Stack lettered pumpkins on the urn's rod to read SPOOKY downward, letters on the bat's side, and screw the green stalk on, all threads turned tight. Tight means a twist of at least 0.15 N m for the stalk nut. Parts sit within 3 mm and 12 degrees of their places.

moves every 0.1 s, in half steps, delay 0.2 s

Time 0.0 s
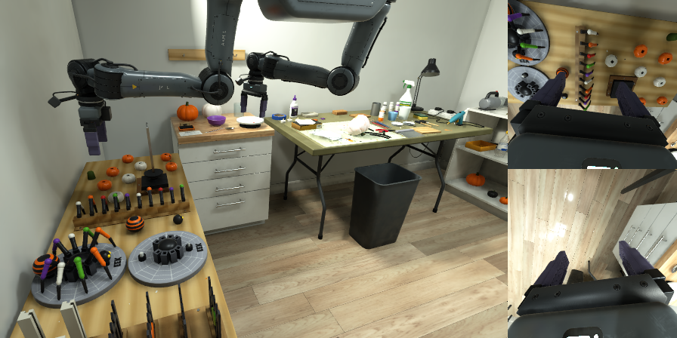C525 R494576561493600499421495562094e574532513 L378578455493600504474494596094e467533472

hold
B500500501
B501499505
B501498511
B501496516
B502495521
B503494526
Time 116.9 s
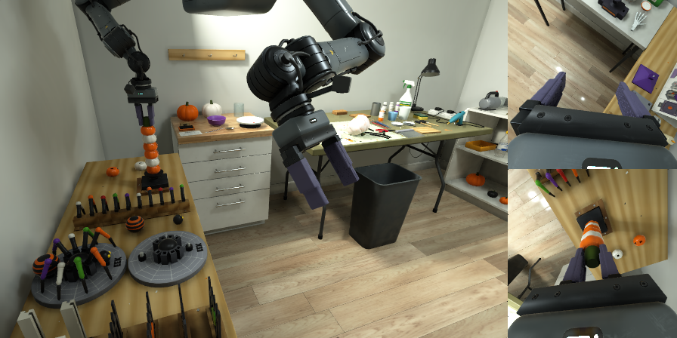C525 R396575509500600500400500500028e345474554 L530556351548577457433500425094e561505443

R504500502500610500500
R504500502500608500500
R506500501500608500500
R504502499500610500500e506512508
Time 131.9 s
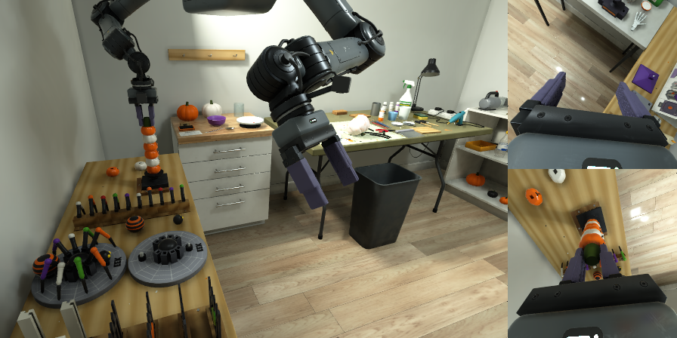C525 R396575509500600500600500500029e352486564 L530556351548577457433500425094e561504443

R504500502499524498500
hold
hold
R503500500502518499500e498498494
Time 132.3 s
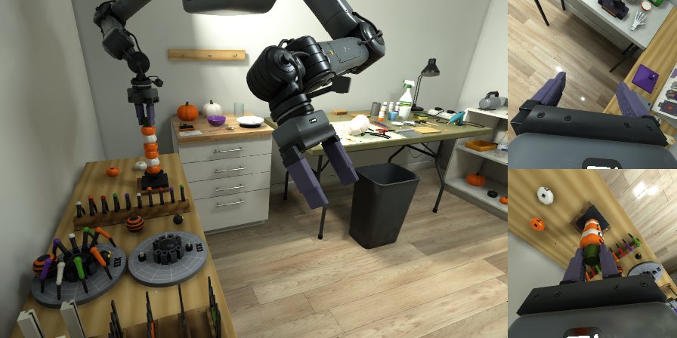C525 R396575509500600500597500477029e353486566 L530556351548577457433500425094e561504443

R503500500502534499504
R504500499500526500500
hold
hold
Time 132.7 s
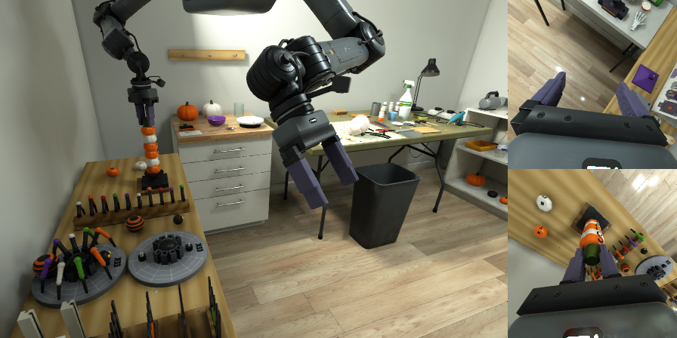C525 R396575509499600500592501462029e353486565 L530556351548577457433500425094e561504443

hold
hold
R506500501500516497500
R506500501500532497500
R504500499499524498500
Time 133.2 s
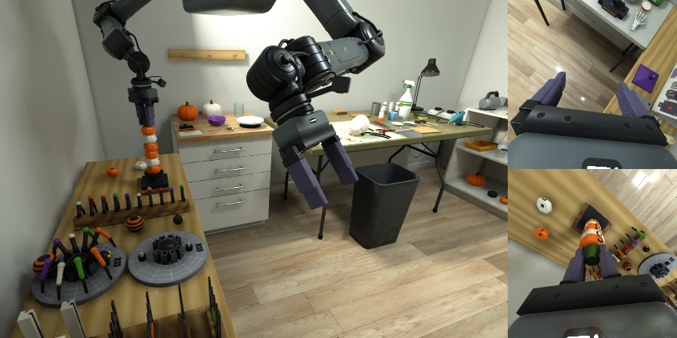C525 R396575509499600500591501460029e353486565 L530556351548577457433500425094e561504443

hold
hold
R504500499500518500500
R504500499500532500500
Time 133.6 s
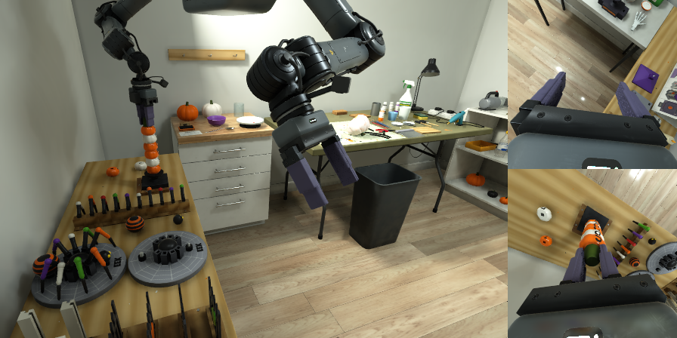C525 R396575510500600500585500447028e353487566 L530556351548577457433500425094e561504443

R504500499500524497500
hold
hold
R503502498499502498535
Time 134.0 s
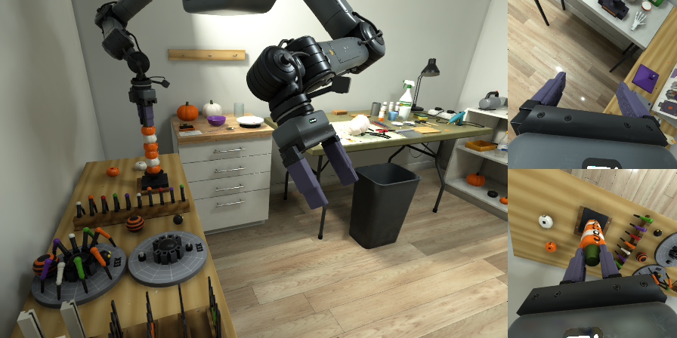C525 R396575510500600501576500435029e353487566 L530556351548577457433500425094e561504443

hold
hold
hold
hold
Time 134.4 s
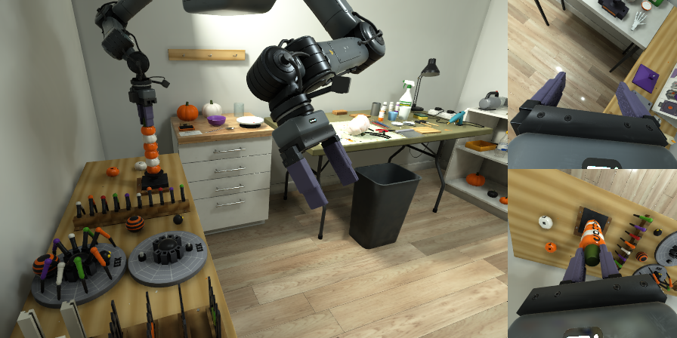C525 R396575510500600500576500435028e353487566 L530556351548577457433500425094e561504443

hold
hold
hold
hold
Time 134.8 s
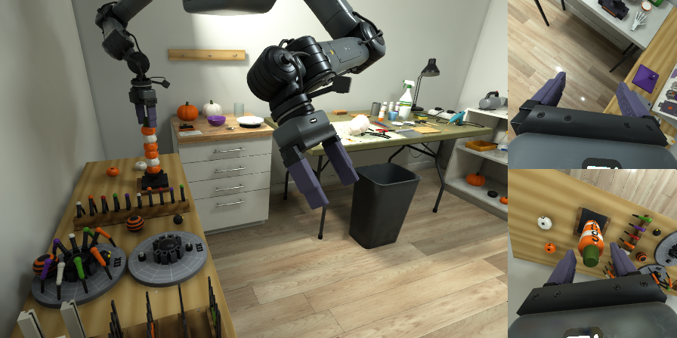C525 R397576509501600500576500435064e353487566 L530556351548577457433500425094e561504443

hold
R500498500500500500475
hold
R500500500
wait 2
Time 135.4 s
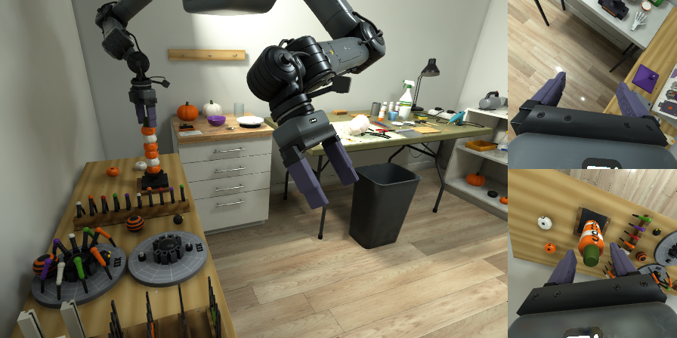C525 R397575509501600500576500435055e353487566 L530556351548577457433500425094e561504443

hold
R500500500500478500500
R500500500500436500500
R500500500500408500500e490488487
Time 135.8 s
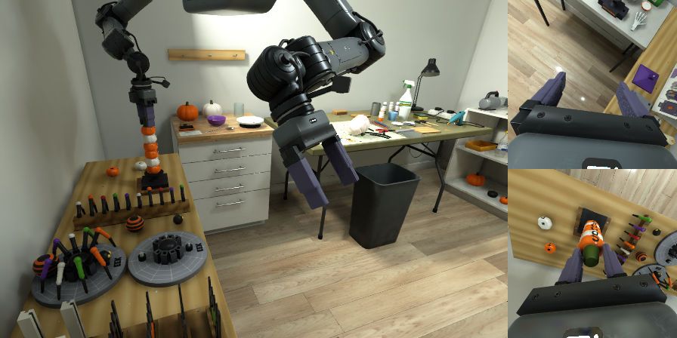C525 R397575510501600500580500440039e353487566 L530556351548577457433500425094e561504443

R500500500500402500500
R500500500500402500500
R500500500500400500500
R500500500500400500500
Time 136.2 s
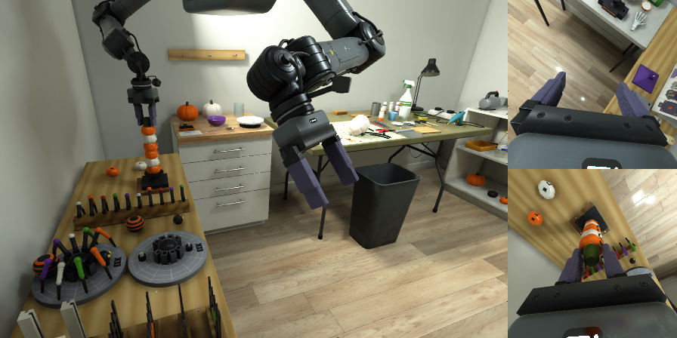C525 R397575509500600500600500498039e352485564 L530556351548577457433500425094e561504443

R500500500500400500500e490486487
R500500500500400500500
R500500500500400500500
R500500500500400500500
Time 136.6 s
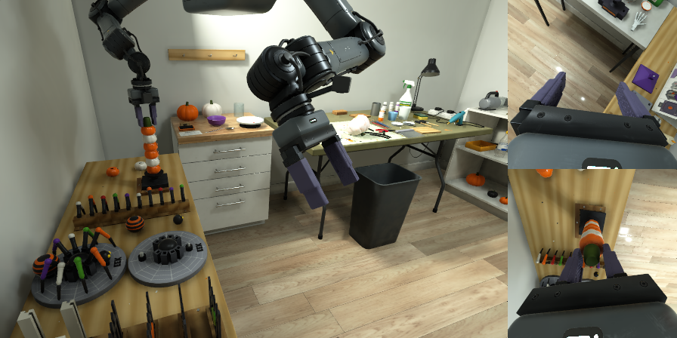C525 R397575509500600501567500574039e350483562 L530556351548577457433500425094e561504443

R500500500500400500500
R500500500500400500500e492488489
R500500500500402500500
R500498500500402500500
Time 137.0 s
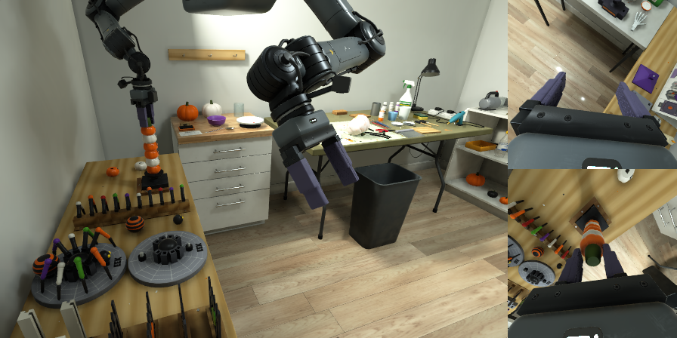C525 R397576510500600500496500600039e349481560 L530556351548577457433500425094e561504443

R500500500500400500500e490484487
R500500500499400498500
R500500500500400500500
R500500500500422500500
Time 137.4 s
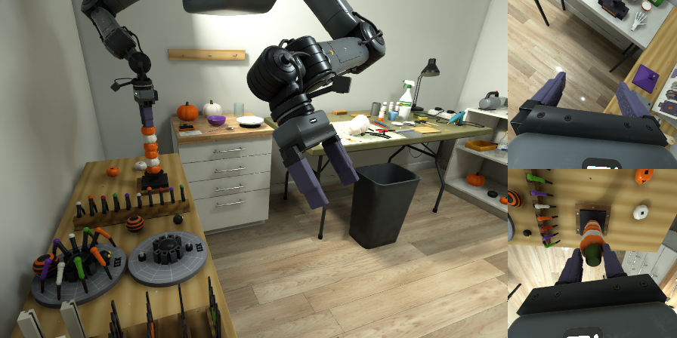C525 R397575509500600500429500570039e347477557 L530556351548577457433500425094e561504443

R500500497500464500500
R498500501500492500500
R501500502
R501500502500500500484
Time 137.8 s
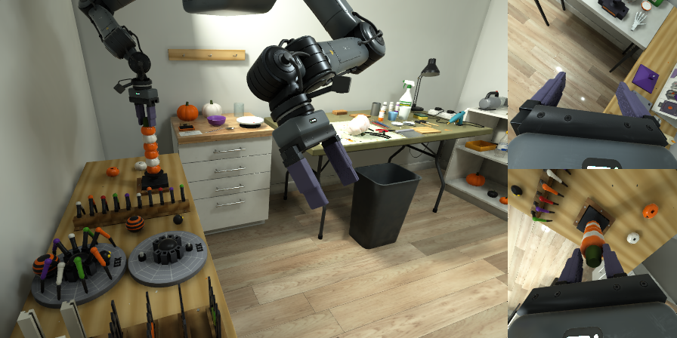C525 R397576509500600500409500541039e346476556 L530556351548577457433500425094e561504443

hold
hold
hold
hold
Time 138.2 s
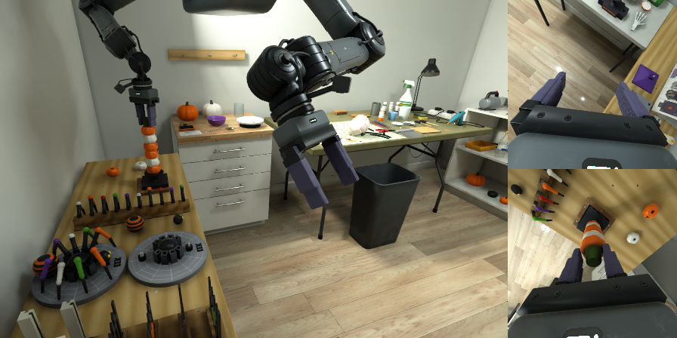C525 R396576510499600500409499541029e346477556 L530556351548577457433500425094e561504443

hold
R503500498499514498493
R503500498499538498504
R504500499500556500500
R504500499502560499500
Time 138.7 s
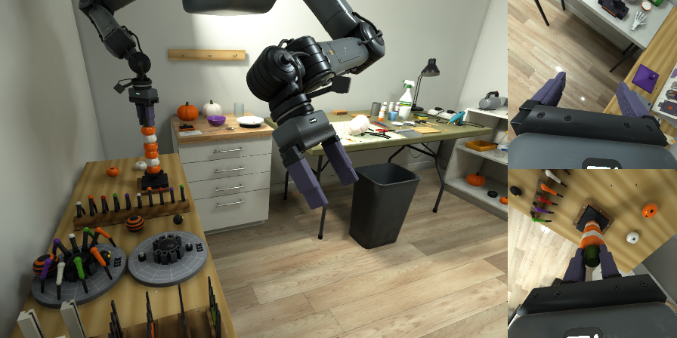C525 R396576510499600500412500548028e347477557 L530556351548577457433500425094e561504443

R503500498499554498500
R503500498499538498500e500500503
R503500498499522498500
hold
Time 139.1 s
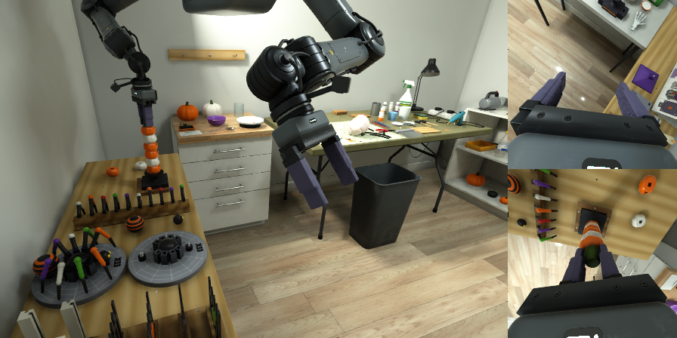C525 R396575510499600500437499577029e347478558 L530556351548577457433500425094e561504443

R503500498
hold
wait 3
R503500498500518500500
R503500498500534500500
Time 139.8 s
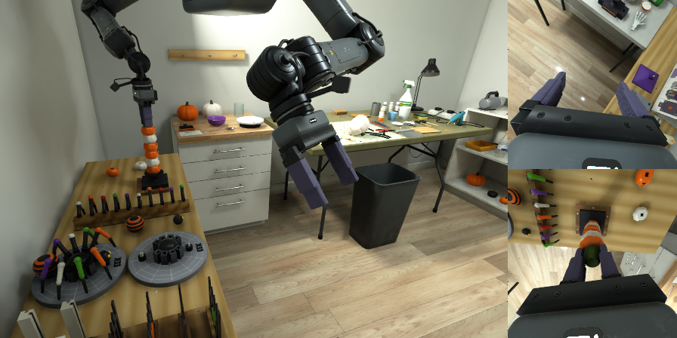C525 R396575510500600500441500581028e347478558 L530556351548577457433500425094e561505443

R503500498499526498500
hold
hold
R502500496500520500500
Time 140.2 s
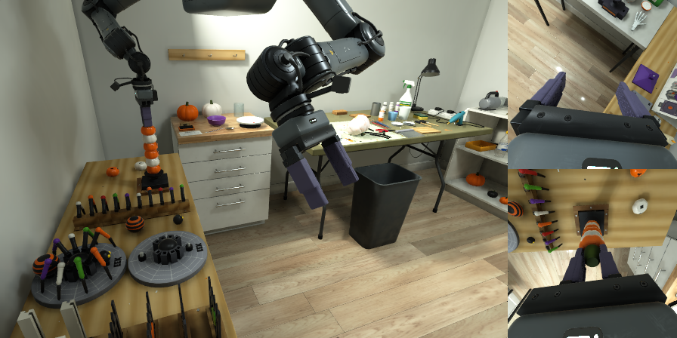C525 R397575510500600500454500589028e347479558 L530556351548577457433500425094e561505443

R502500496500534500500
R502500496499526498500
hold
hold
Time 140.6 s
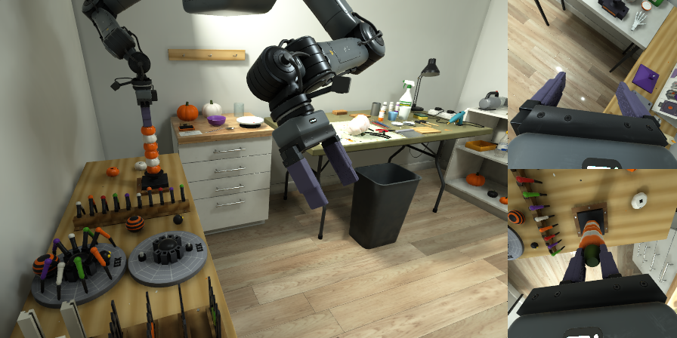C525 R397575510500600501467499594029e348479559 L530556351548577457433500425094e561505443

R502500496498504501535
hold
hold
hold
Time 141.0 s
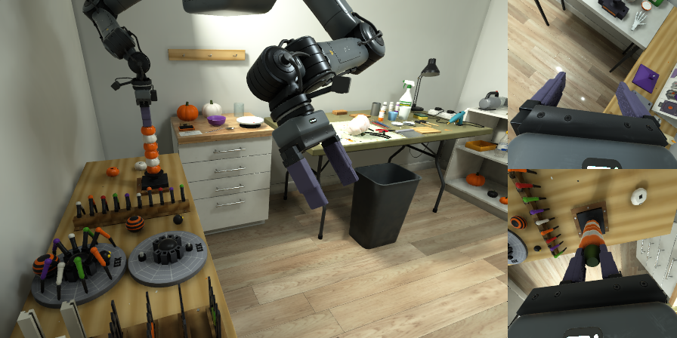C525 R397575510500600501468499595029e348480559 L530556351548577457433500425094e561505443

hold
hold
hold
hold
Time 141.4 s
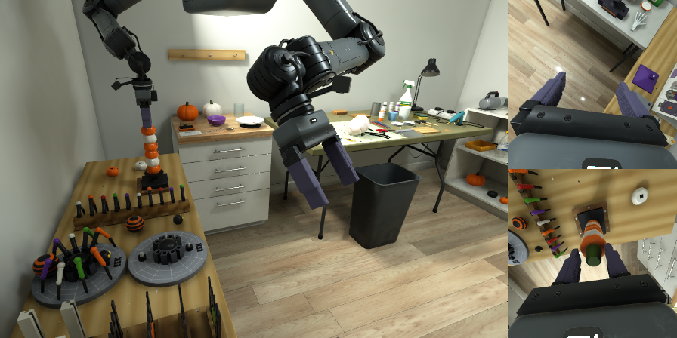C525 R397575509500600500469500595060e348480559 L530556351548577457433500425094e561505443

hold
hold
R498478501500498500500
R498456501500492500500
R498448501500484500500
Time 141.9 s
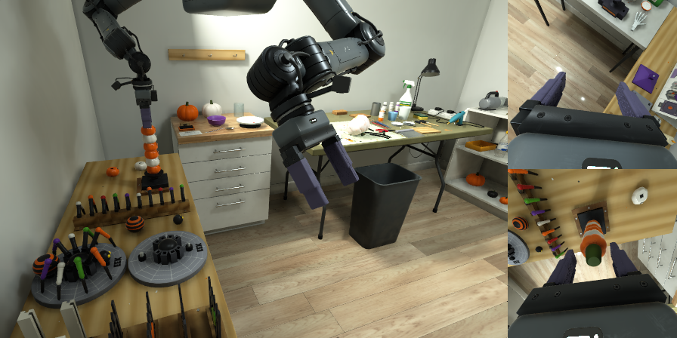C525 R397574509500600500469500595064e347479559 L530556351548577457433500425094e561505443

R500450500500474500500e483460478
R502452499500462500500e478444464
R499454498502452499500e481442465
R500458500502446499500e485450474
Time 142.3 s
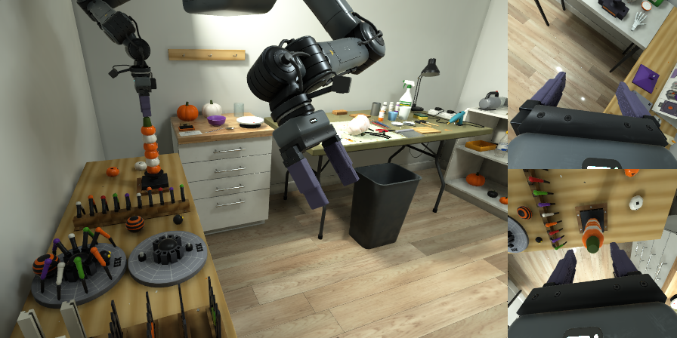C525 R397562509499600499451500587064e344470555 L530556351548577457433500425094e561504443

R500464500500444500500e488450474
R500472500500454500500e490458480
R500480500500468500500
R501490502500484500500
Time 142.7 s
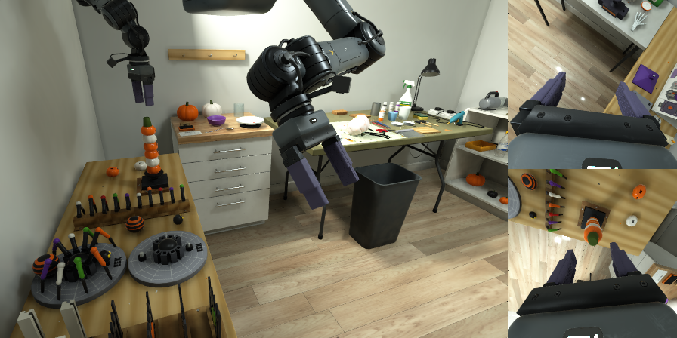C525 R397554509500600500421500562064e341459549 L530556351548577457433500425094e561504443

hold
hold
R486500518500500500500
R472500539
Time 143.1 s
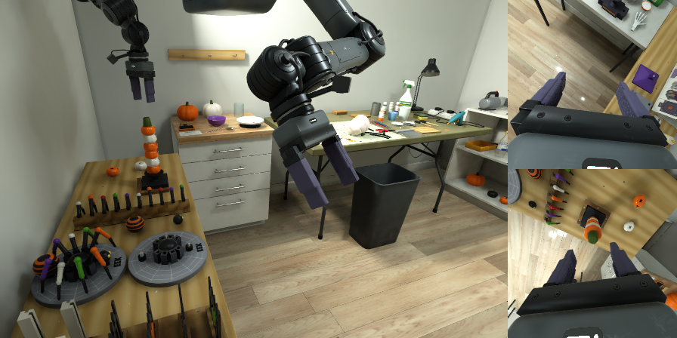C525 R397553510500600500417500556064e341458549 L530556351548577457433500425094e561504443

R460500556
R454500562
R453500563
R454500562
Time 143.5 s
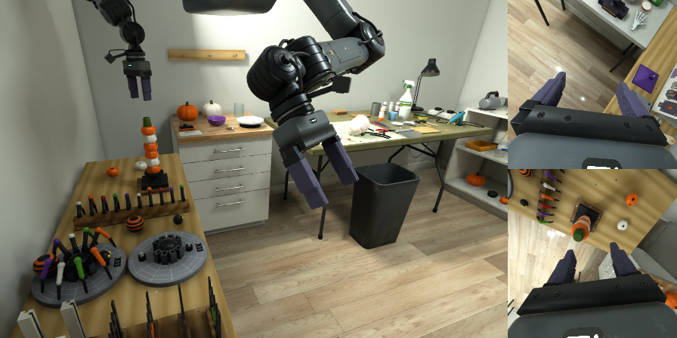C525 R389553521500600500417500556064e342455571 L530556351548577457433500425094e561504444

R463500551
R474500535
R486500518
R495500506
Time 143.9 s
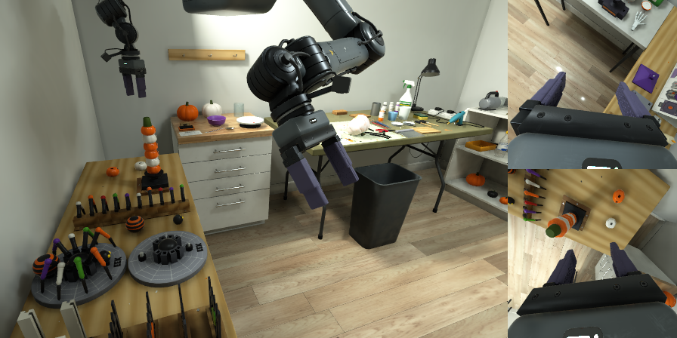C525 R381553531500600500417500556064e348452588 L530556351548577457433500425094e561504444

hold
hold
hold
hold
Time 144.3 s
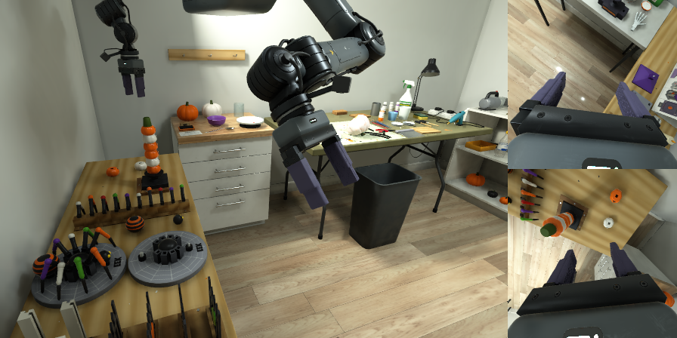C525 R380553532500600500417500555064e351452593 L530556351548577457433500425094e561504443

hold
hold
hold
hold
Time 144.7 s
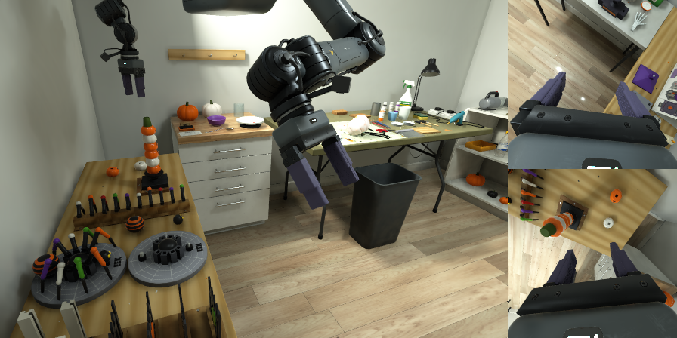C525 R380553532500600500417500556064e350452593 L530556351548577457433500425094e561504443

hold
hold
hold
hold
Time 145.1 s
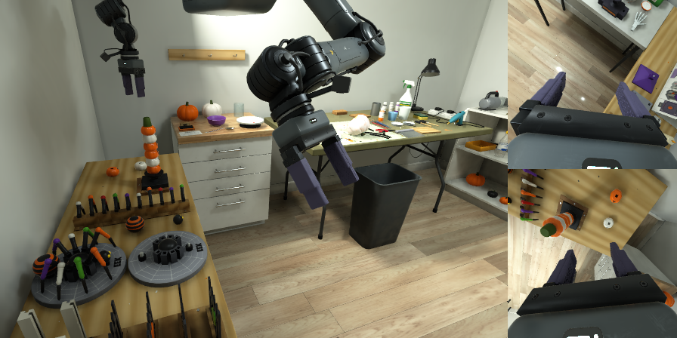C525 R380553532500600500417500556064e350452593 L530556351548577457433500425094e561504443

done
